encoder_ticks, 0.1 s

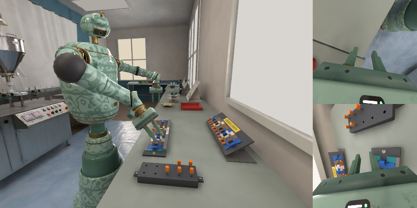R joints 81 57 -115 118 45 -87 20, 477 -326 90, 62 -29 -73, -78 -13 -61, 27. L joints 68 71 -80 117 105 -97 -1, 376 339 119, -1 0 -100, -98 -21 0, 42. Torso joints 404. Base. Camera 555 -914 365, -14 97 -21, 99 14 -2
2975,2698,742,3391,2555,1058,2279,27,2817,2853,1135,3385,3238,946,2031,42,404,0,0,2048

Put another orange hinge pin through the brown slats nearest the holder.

3032,2730,692,3332,2564,1125,1986,27,2816,2853,1135,3384,3237,947,2031,42,405,0,0,2048
